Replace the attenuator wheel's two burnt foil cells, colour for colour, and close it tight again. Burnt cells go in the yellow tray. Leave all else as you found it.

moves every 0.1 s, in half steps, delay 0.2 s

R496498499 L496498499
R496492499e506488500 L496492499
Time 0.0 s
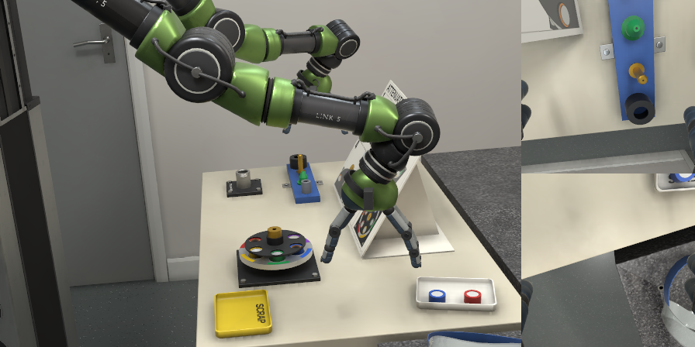C520 R535655558500600500599500484126t500425646i512574647m488574647e471569558 L523655745500600500401500516126t500575645i512426647m488426647e467581698

R496478499e506474500 L496478499e504476501
R496460499e504460500 L498458499e504460501
R494446498e503450499 L498444499e504448501
R494444498e503444499 L496442499e504444501
R494452498e509440499 L497452497e506444502
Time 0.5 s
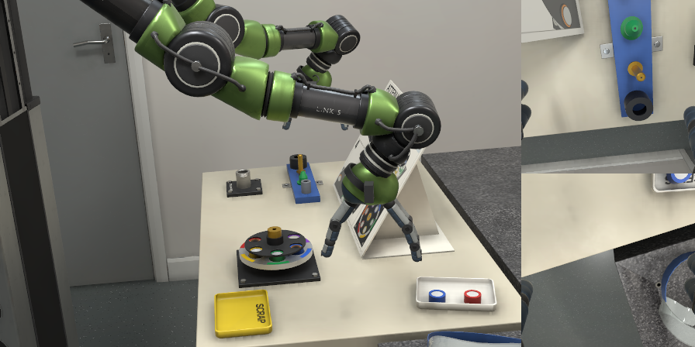C520 R535651558500600500599500484126t500425646i512574647m488574647e471566558 L523651746500600500401500516126t500575645i512426647m488426647e467579698

R496468499e511454500 L497470497e506460502
R496484499e509472499
hold
hold
hold
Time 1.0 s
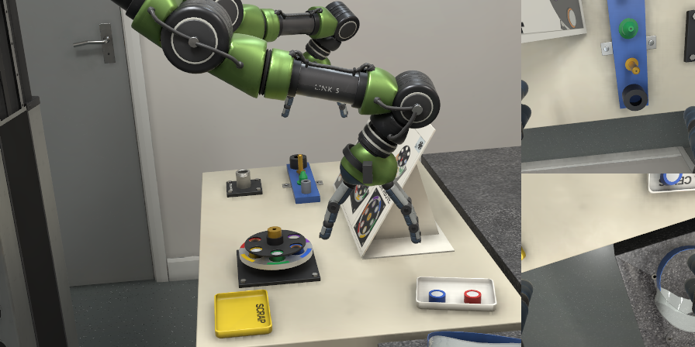C520 R535644558500600500599500484126t500425646i512574647m488574647e471558558 L523644745500600500401500516126t500575645i512426647m488426647e468570699

hold
R494498500501520498500t500503500i500497500m500497500 L488496493500512500500
R490500503501542498500t500512500i500489500m500489500 L478496485501528498500
R481506510501574498500i500488500m500488500 L462498472501550498500
R471512519501600498500t500511499i500489499m500489499 L447498460501568498500
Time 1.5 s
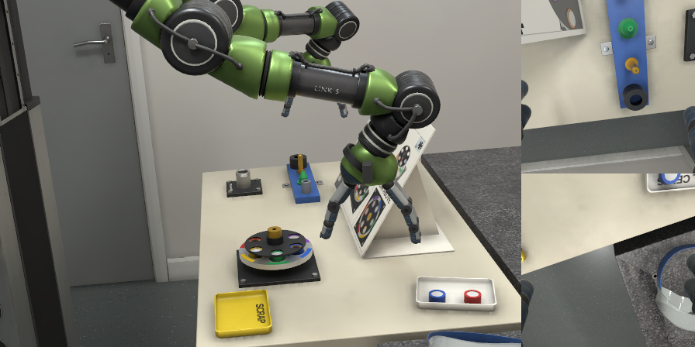C520 R535644559500600500598500479126t500427646i512572647m488572647e470558557 L522643745500600500402500519126t500575645i512426647m488426647e467570698

R457518532500616500500t500510499i500490499m500490499 L436498451500580500500
R447522541502622501500t500511500i500489500m500489500 L428498448502584501500
R440526547503622499500t500512500i500488500m500488500 L425498446502584501500
R440528549503622499500t500513500i500487500m500487500 L423498446502584501500
R441528552503622499500t500512500i500488500m500488500 L423498446502580501500
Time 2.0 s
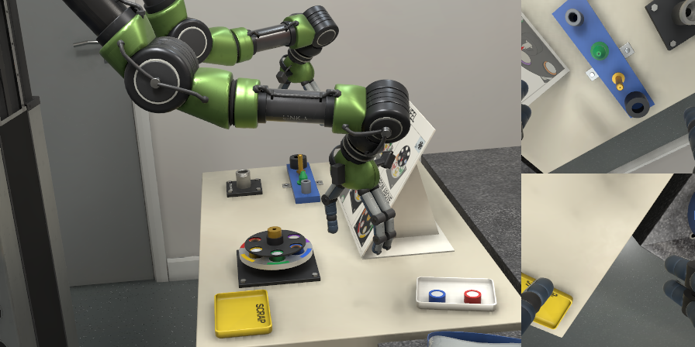C520 R528647564500600499558499418091t500445645i512553647m488553647e456571556 L511643737501600500424501565126t500575645i512426647m488426647e450582686

R441528552503622499500t500512500i500488500m500488500 L425498446500574500500
R441530552503620499500t500512500i500488500m500488500 L425500444500556500500
R441530550503620499500t500512500i500488500m500488500 L427500445500538500500
R445528547501618498500t500505500i500497500m500497500 L430500448500520500500
R451524543501614496500t500512497i500491498m500491498 L437498453
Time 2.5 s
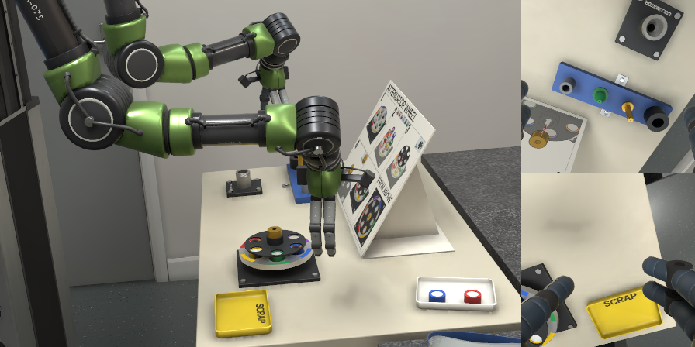C520 R516653575499600499474499403054t500464646i512535647m488535647e429585559 L496643726500600500466500594126t500575645i512426647m488426647e426589672

R461518532501596496500t500503500i500497500m500497500 L452498464
R474512522501574496500t500503500i500496500m500496500 L467500476
R487506512501546498500t500507499i500494500m500494500 L482500486
Rt500523492i500482495m500482495 L491500494
Rt500504500i500497500m500497500
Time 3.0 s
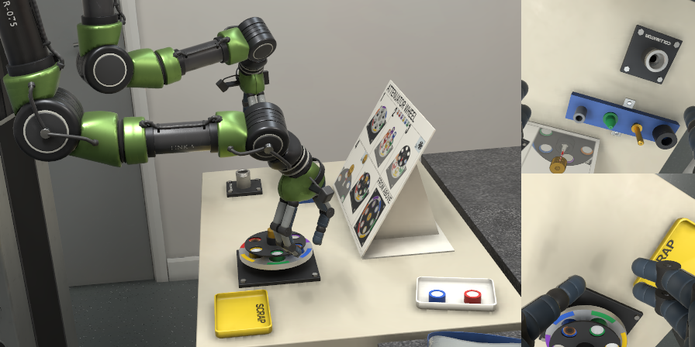C520 R508657582500600500420500440039t500472645i512528646m488528646e410589561 L485643718500600500472500596126t500575645i512426647m488426647e412589665

Rt500492502i500504501m500504501
hold
Rt500492502
hold
hold
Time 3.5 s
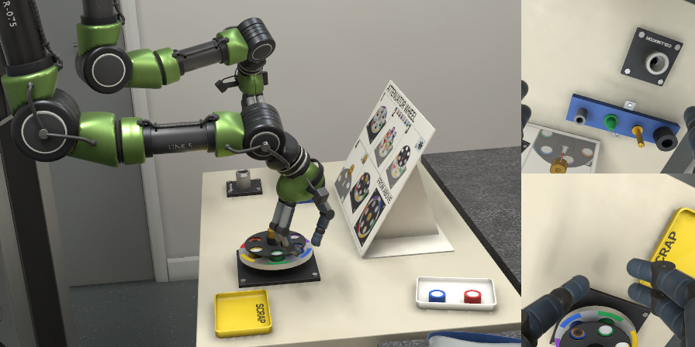C520 R508658583500600500414500449033t500474645i512525646m488525646e408589561 L485643717500600500472500596126t500575645i512426647m488426647e411589665

R496498499 L496498499
hold
hold
R496498499
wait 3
B497503503
B489512510
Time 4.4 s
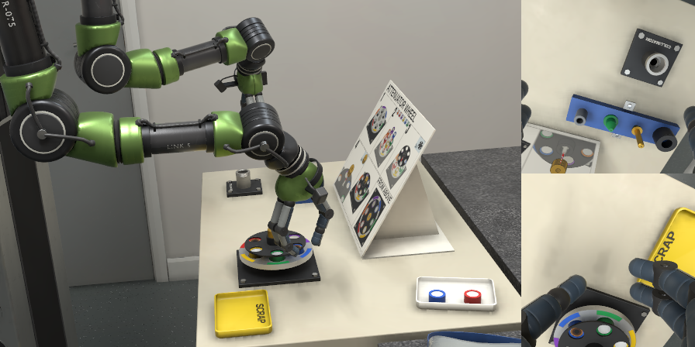C520 R507658583500600500414500449036t500473645i512526646m488526646e408589561 L484643717500600500472500596126t500575645i512426647m488426647e410589665

B479524521
B469534529
B464539534
B464539533
B471533528
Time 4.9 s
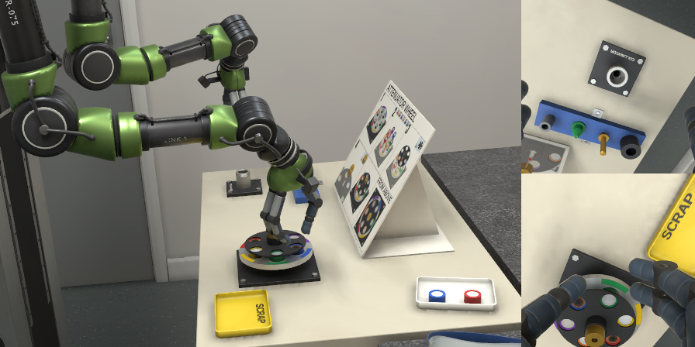C520 R504658597500600501417500444036t500473645i512526646m488526646e404589571 L473643730500600501467499594126t500575645i512426647m488426647e401589675

B480522519
hold
hold
hold
hold
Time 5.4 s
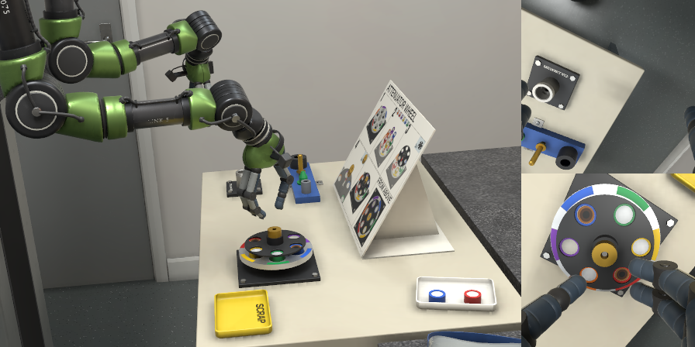C520 R492657625501600500422500437036t500473645i512526646m488526646e397589589 L451643755501600499459501591126t500575645i512426647m488426647e386589692

hold
R491494512
hold
hold
hold
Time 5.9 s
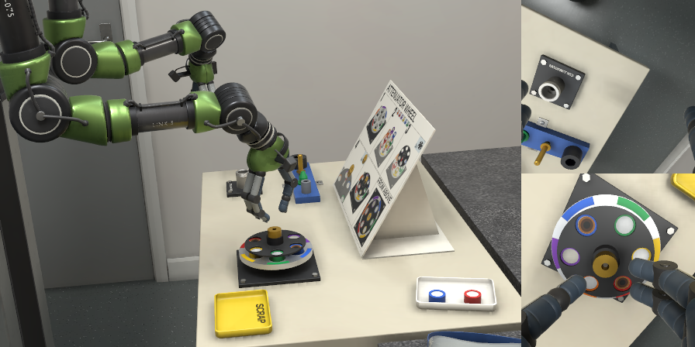C520 R494658623500600500422500437036t500473645i512526646m488526646e398589588 L452643754500600500459500591126t500575645i512426647m488426647e386589691

hold
hold
hold
hold
R499500504
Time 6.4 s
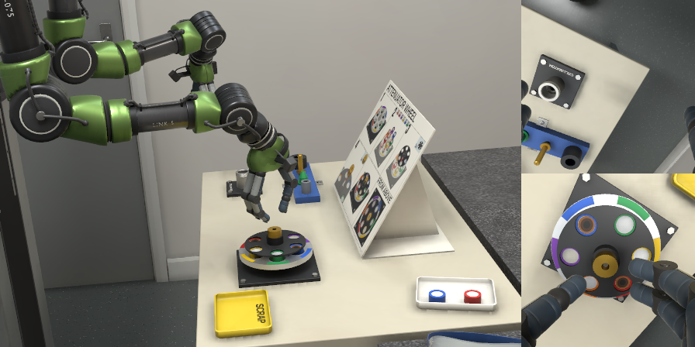C520 R494658623500600500422500437036t500473645i512526646m488526646e398589588 L453643753500600500459500591126t500575645i512426647m488426647e386589692

R501504503
R503512503
R503518503
R503528503
R501536503
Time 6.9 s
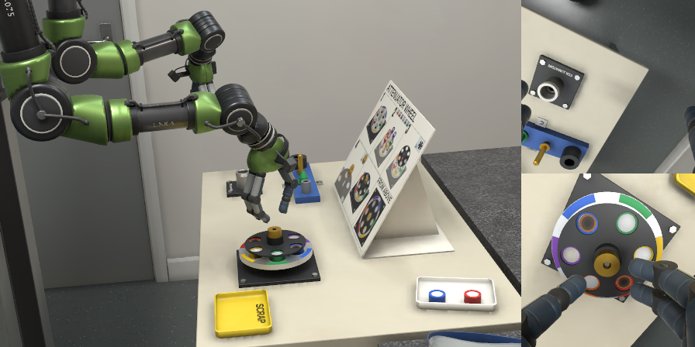C520 R494659624500600500422500437036t500473645i512526646m488526646e398589588 L452643754500600500459500591126t500575645i512426647m488426647e386589692

R498538499
R498534499t500504500i500497500m500497500
R498526499t500508500i500493500m500493500
R498518499t500507498i500495499m500495499
R498510499500498500500t500502500i500498500m500498500
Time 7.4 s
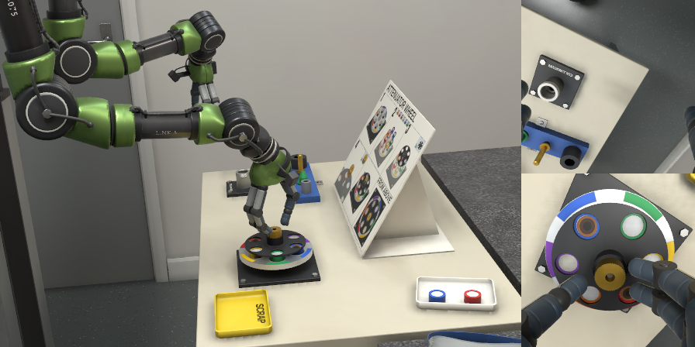C520 R495666624500600500422500437033t500475645i512525646m488525646e400589589 L453643754500600500459500591126t500575645i512426647m488426647e386589692

R498504499500496500500t500504500i500496500m500496500
R498500499500494500500t500502501i500497501m500497501
R498498499500488500500t500503501i500496501m500496501
R498498499500458500500t500504498i500497499m500497499
R498500499500422500500t500514494i500490496m500490496
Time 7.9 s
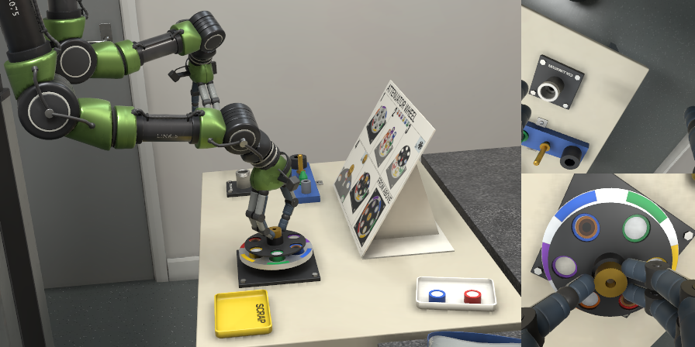C520 R494668624500600500423500436022t500480645i512520647m488519647e401589589 L453643754500600500459500591126t500575645i512426647m488426647e386589692

R498500499500388500500t500522489i500483493m500484493
R496498499500366500500
R496498499500352500500t500523489i500483493m500484493
R496496499502346501500m500483493
R496496499502346501500
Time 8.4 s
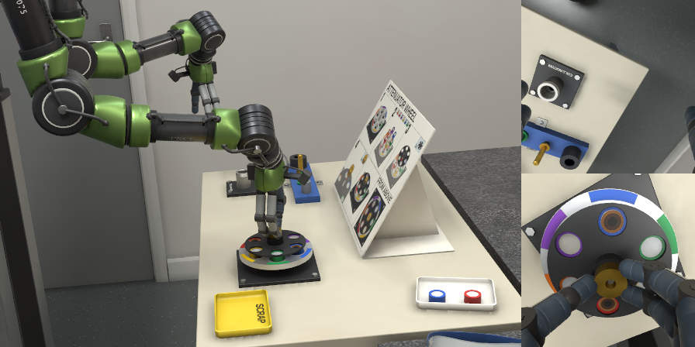C520 R494668624500600499478499402017t500483644i512518646m488517646e408588590 L453643754500600500459500591126t500575645i512426647m488426647e386589692

R497496497501346503500i500482493
R499496497499346502500
R499496497499346502500
R499496497499346502500
R499496497499346504500
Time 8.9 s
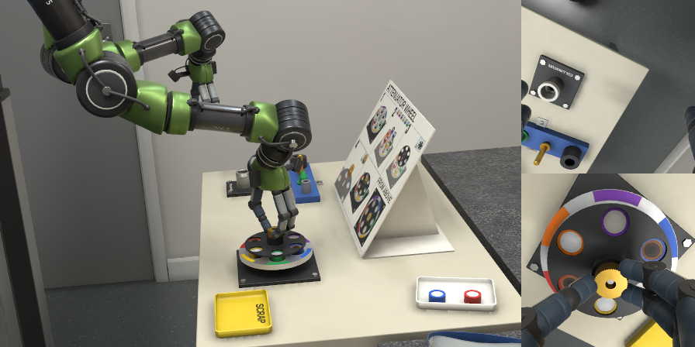C520 R494668624502600500570499429017t500483644i512517646m488517646e426582594 L453643754500600500459500591126t500575645i512426647m488426647e386589692

R499496497497346503500
R499496497497346501500
R501496498496344500500
R500496500496344499500
R500496500496344499500
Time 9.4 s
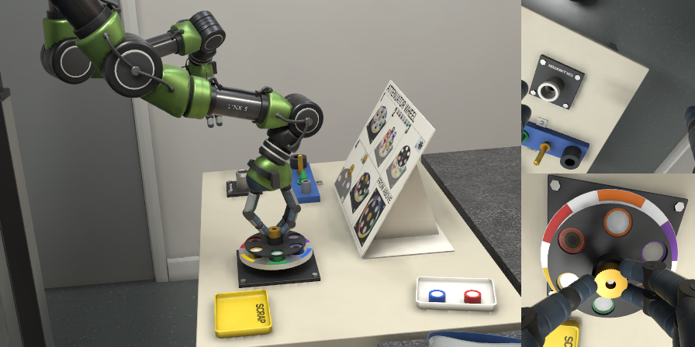C520 R494668624501600501591499541017t500483644i512517646m488517646e436576602 L453643754500600500459500591126t500575645i512426647m488426647e386589692

R500496500496346499500
R500496500496344499500
R500496500496344499500
R499496502497344497500
R499496502499344497500
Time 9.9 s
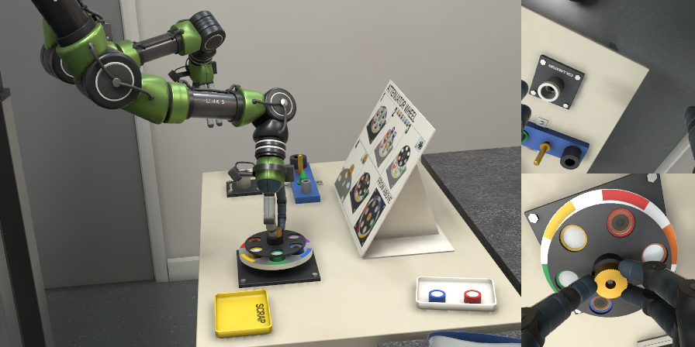C520 R494668623499600501504499600017t500483644i512517646m488517646e425581604 L453643754500600500459500591126t500575645i512426647m488426647e386589692

R499496502499344497500
R497496501499344497500
R497496501500354496500
R497496501500368494500
R497496501502382494500
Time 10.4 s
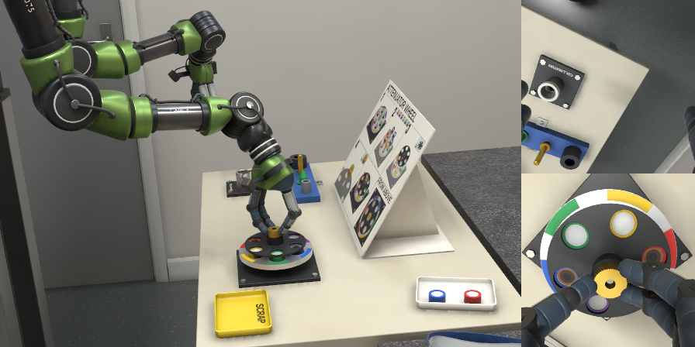C520 R495668624498600500412498548017t500483644i512517646m488517646e408588595 L453643754500600500459500591126t500575645i512426647m488426647e386589692

R497496501501412496500
R498496499501448496500
hold
hold
hold
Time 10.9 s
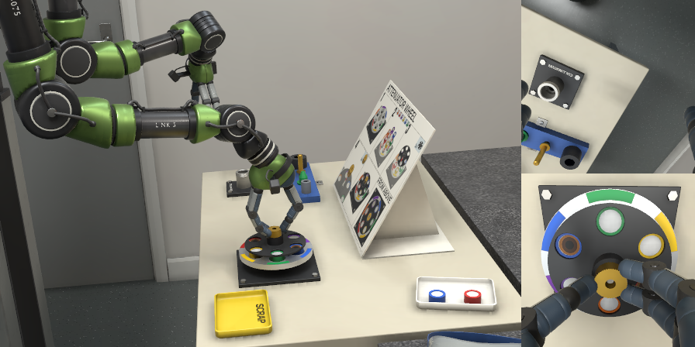C520 R495668624499600499401499484017t500483644i512517646m488517646e400589590 L453643754500600500459500591126t500575645i512426647m488426647e386589692

hold
R498496499501496498500t500516493i500487495m500488495
R498496499501500498500t500505498i500496499m500496499
R496496499500528500500t500499500i500501500m500501500
R498496499500564500500t500498500i500502500m500502500
R499498497500594500500t500497500i500503500m500503500
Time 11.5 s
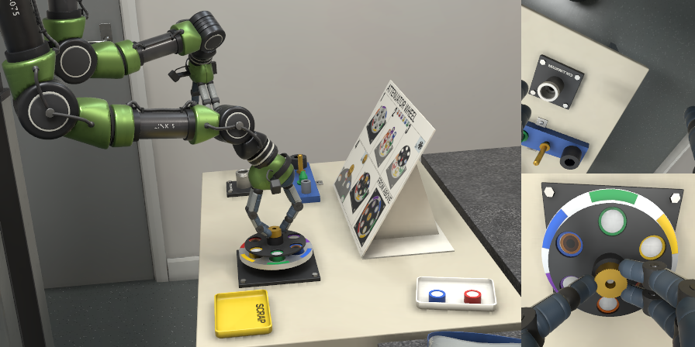C520 R495668624500600500402500480018t500482644i512517646m488517646e400589590 L453643754500600500459500591126t500575645i512426647m488426647e386589692

R499498497500620500500t500497500i500505500m500505500
R499498497501638498500t500495500i500506500m500506500
R499498497499650497500t500494500
R499498497499654497500t500496501m500503501
R499498497498656499500m500502501
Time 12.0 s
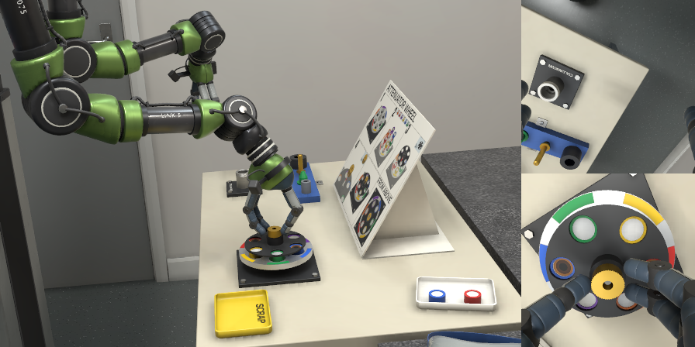C520 R494668624499600501410499544029t500477645i512523646m488522646e405588593 L453643754500600500459500591126t500575645i512426647m488426647e386589692

R498498499499656502500
R496496499499654502500
R496496499499654502500
R494496500501654503500
R494498500501656503500
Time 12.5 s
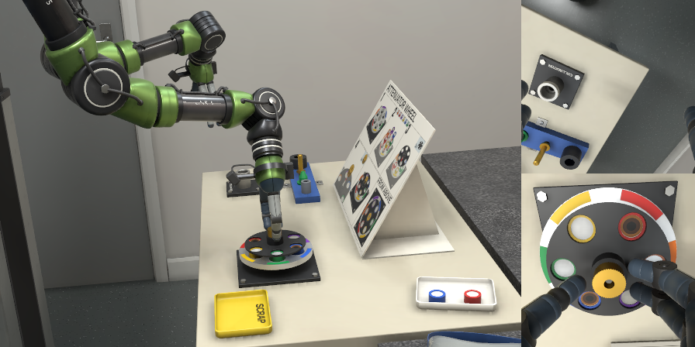C520 R494668624501600501489499599036t500472646i512525646m488526647e422583603 L453643754500600500459500591126t500575645i512426647m488426647e386589692

R494498500503656503500
R496498500503654503500
R496498500503654503500
R497498501504654501500
R497498501504656501500
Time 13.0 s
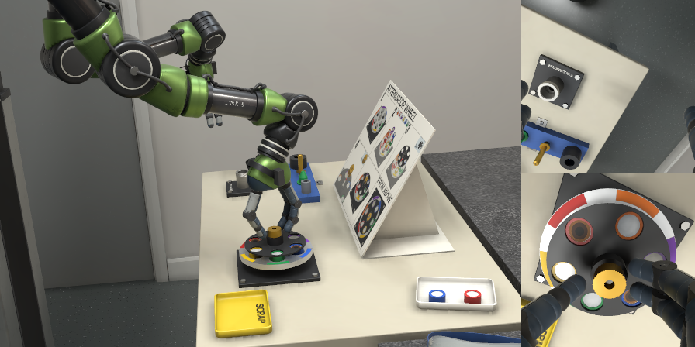C520 R494668624502600499584499554036t500472646i512525646m488526647e435577603 L453643754500600500459500591126t500575645i512426647m488426647e386589692

R497498501504656500500
R497498501504656500500
R499498504504656500500
R499498504505656498500
R499498502505656498500t500505500i500496501m500495500
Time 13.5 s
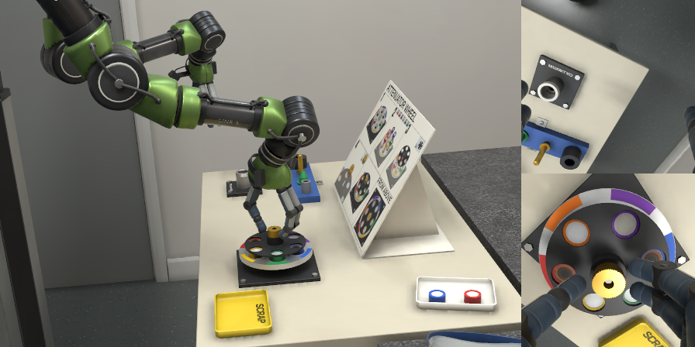C520 R494668624501600498580498440036t500472646i512525646m488526647e429581595 L453643754500600500459500591126t500575645i512426647m488426647e386589692

R499498502503656497500t500510500i500491501
R500496500503654497500t500505500i500496500m500495500
R502496501504646495500t500505500i500494500m500494500
R502496501502634494500t500501500i500499500m500498500
R502496501502604494500t500507498i500495499m500497499
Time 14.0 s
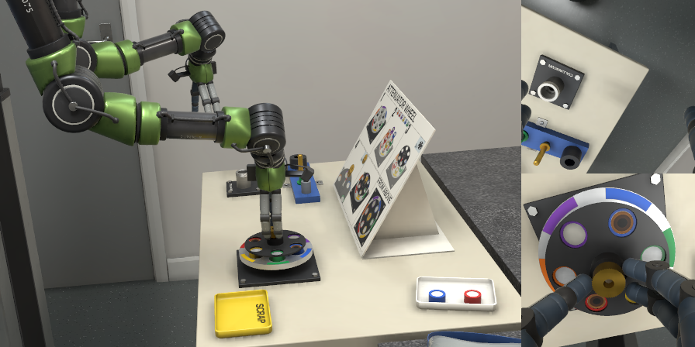C520 R494668624498600498481498402025t500479646i512520647m488521647e410587590 L453643754500600500459500591126t500575645i512426647m488426647e386589692

R502498501502566494500t500513495i500491497m500493497
R502498501501508496500t500520491i500485494m500488495
R498498499501452498500t500515493i500487495m500490496
R498498499501408498500t500511496i500489496m500493498
R496498499501378498500t500512496m500492498
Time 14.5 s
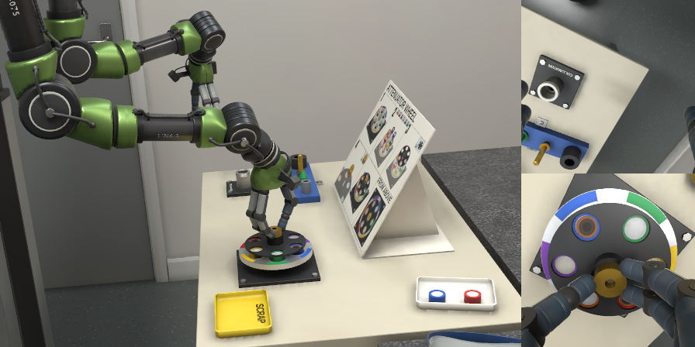C520 R494668624499600499425499434018t500482645i512518647m488517646e402589589 L453643754500600500459500591126t500575645i512426647m488426647e386589692

R498496499503358499500t500514494i500488495m500491497
R497496501502348501500t500516493i500486495m500490496
R497496501502344501500t500517493m500490496
R498496499502344501500
R498496499501344503500
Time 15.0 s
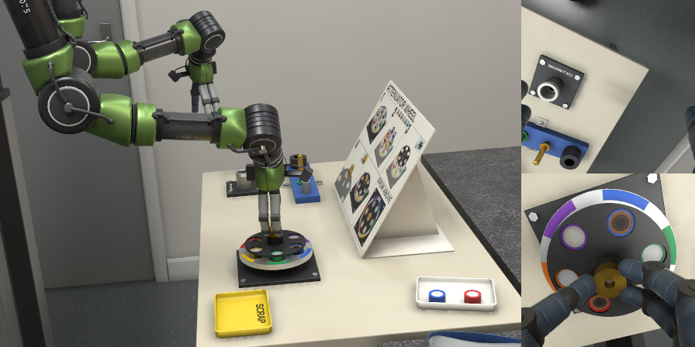C520 R494668624500600498497498400018t500482644i512517646m488516645e412587590 L453643754500600500459500591126t500575645i512426647m488426647e386589692

R498496499501344503500
R498496499499344502500
R498496499499344502500
R498496499499344504500
R498496499499344504500
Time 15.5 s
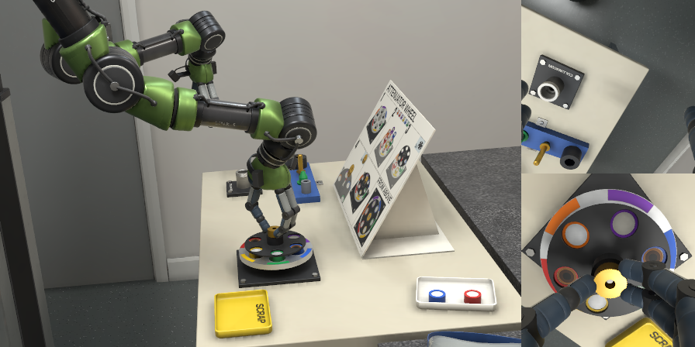C520 R494668624502600500589498454018t500482644i512517646m488516645e431580596 L453643754500600500459500591126t500575645i512426647m488426647e386589692

R498496499499344504500
R498496499497344501500
R498496499497344501500
R498496499497344501500
R500496500497344501500
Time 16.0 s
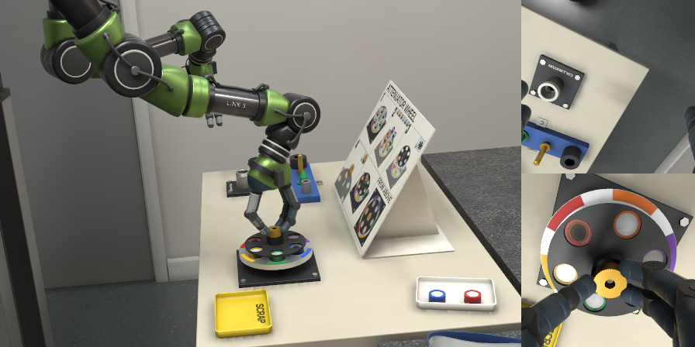C520 R494668624501600501581499559018t500482644i512517646m488516645e434577604 L453643754500600500459500591126t500575645i512426647m488426647e386589692

R500496500498344499500
R500496500498344499500
R499496502499342497500i500485494
R499496502499342497500
R497496501499342497500
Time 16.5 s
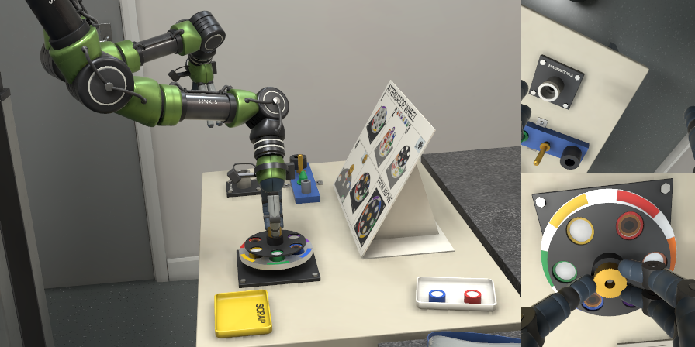C520 R494668623499600501484499599018t500482644i512517646m488516645e420584602 L453643754500600500459500591126t500575645i512426647m488426647e386589692

R497496501499346497500
R497496501500360496500
R497496501500374496500
R497496501501394496500
R500496500501428496500
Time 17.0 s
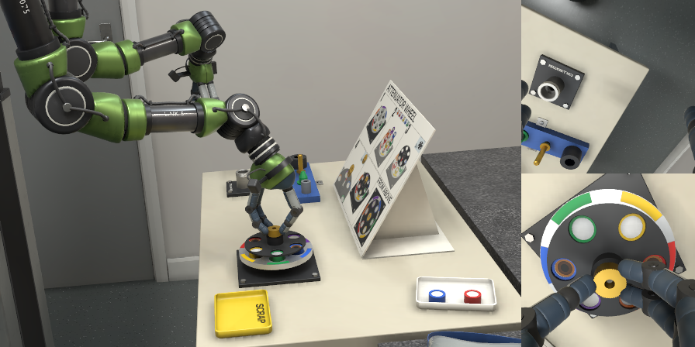C520 R495668624498600500408498539018t500482644i512517646m488516645e404589593 L453643754500600500459500591126t500575645i512426647m488426647e386589692

hold
hold
hold
hold
Rt500515494i500486494
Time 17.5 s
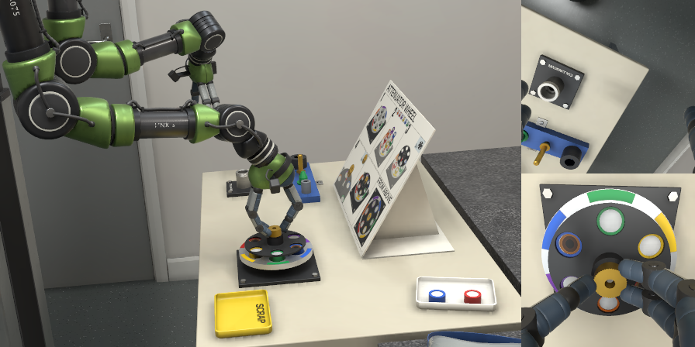C520 R495668624500600500402499483018t500482644i512517646m488516645e400589590 L453643754500600500459500591126t500575645i512426647m488426647e386589692

R498496499501496498500t500507498i500493498m500495499
R498496499501500498500t500499500i500500501m500500501
R498496499500528500500t500498500i500501500m500501500
R498498499500564500500t500497500i500502500m500502500
R499498497500594500500t500497500i500503499m500504499
R499500497500620500500t500495500i500507500m500506500
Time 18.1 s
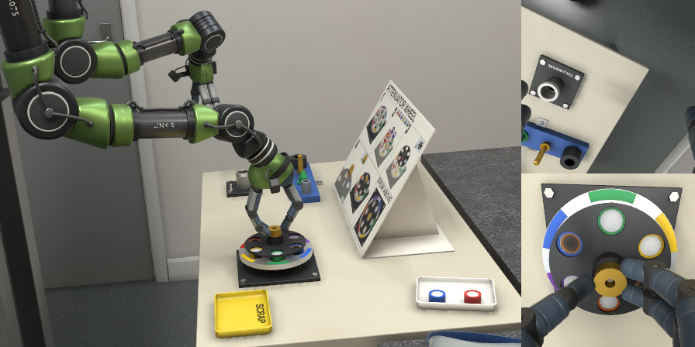C520 R495667624500600500401500484021t500480645i512519647m488518646e400589590 L453643754500600500459500591126t500575645i512426647m488426647e386589692

R499498497500638500500t500494500m500506500
R499498497498650499500t500496500
R499498497498654499500m500503501
R499498497498654499500t500500501
R496498499498654499500
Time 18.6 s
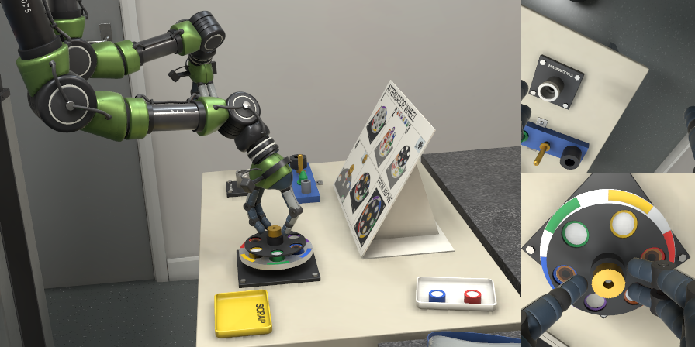C520 R494668624499600501416499554033t500474645i512525647m488524646e408588595 L453643754500600500459500591126t500575645i512426647m488426647e386589692

R494498498499654502500
R494498498499654502500
R494498498500656504500
R494496500500656504500
R494496500503656503500
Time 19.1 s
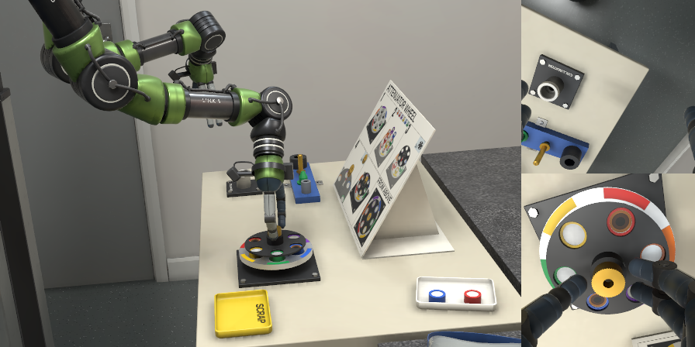C520 R494668624502600500522499598036t500473646i512526647m488526647e425581604 L453643754500600500459500591126t500575645i512426647m488426647e386589692

R494498500503654503500
R496498500504654501500
R496498500504654501500
R495498502504656501500
R497498503504656501500
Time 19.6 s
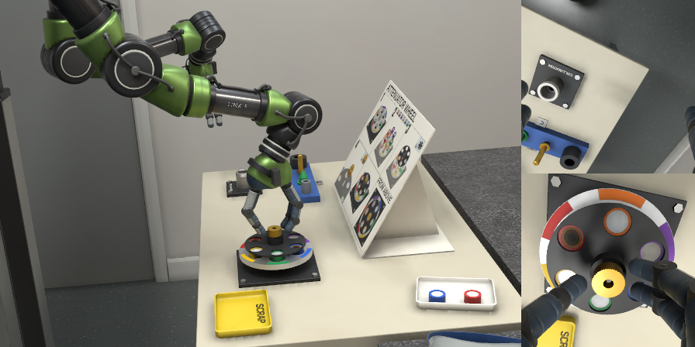C520 R494667624502600499597499524036t500473646i512526647m488526647e436577602 L453643754500600500459500591126t500575645i512426647m488426647e386589692

R497498503506656500500
R499498502504656500500
R497498501505656498500
R499498502505656498500t500506500i500495500m500495500
R499498502505656498500
